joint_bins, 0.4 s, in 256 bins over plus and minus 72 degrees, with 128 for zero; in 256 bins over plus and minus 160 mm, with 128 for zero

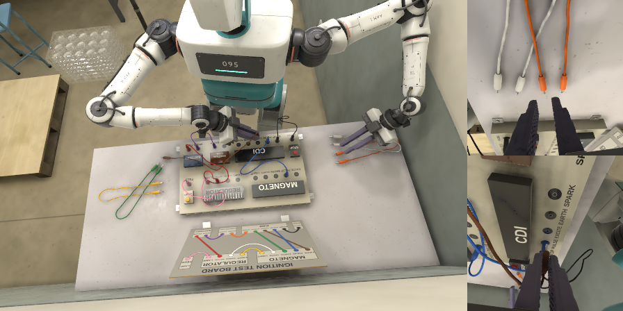R joints 83 30 -105 132 -107 37 1, 232 84 100, -16 67 -73, -97 -23 0, 10. L joints 76 124 -108 114 -50 57 83, 221 434 60, 29 -54 -79, 89 46 0, 21. Torso joints 338. Base. Camera 666 150 1017, -34 -14 -93, -16 98 -9

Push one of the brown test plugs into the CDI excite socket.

128 128 128 128 128 128 128 0 129 126 124 126 129 126 125 42 128 128 128 128
